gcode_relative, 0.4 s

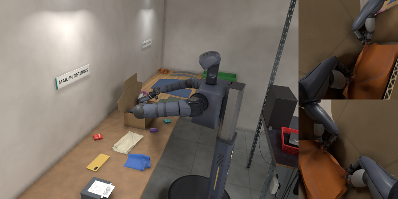R 669 -99 855, 17 15 -97, 72 65 23, 0, tips 15 46 123, 22 53 127, 2 47 126, -12 47 122, -28 49 109. L 631 49 843, 21 -7 -97, -93 30 -22, 0, tips 13 -38 125, 21 -50 126, 4 -49 126, -13 -47 122, -28 -49 109. Base. Camera -299 1369 1742, 47 -78 -41, -85 -52 3

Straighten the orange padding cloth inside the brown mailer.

T1 G91 G1 X1.3 Y0.5 Z-2.0 A0.0 B0.0 C0.0 S0.5
T2 G91 G1 X1.3 Y0.8 Z-1.5
